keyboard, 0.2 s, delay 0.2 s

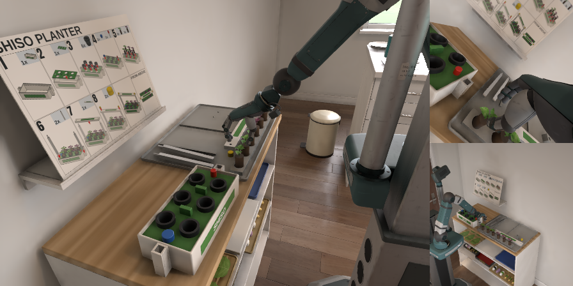R 61 452 791, -8 100 3, -93 -9 35, 45, tips 15 17 125, 21 77 126, 4 77 125. Base. Camera 1438, -2 51 86, 100 4 0

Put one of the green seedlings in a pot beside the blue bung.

> d1 f7 w2 e1 x1
